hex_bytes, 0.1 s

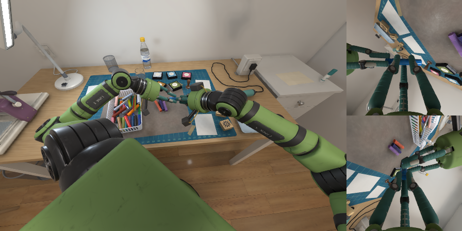R 34 364 359, -55 57 61, -83 -47 -30, 13. L -3 388 383, 79 59 15, -61 78 14, 23. Camera 527, 0 80 60, 100 0 0

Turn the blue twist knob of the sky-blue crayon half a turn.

80080080080A802736FFF800800800800800800FFF
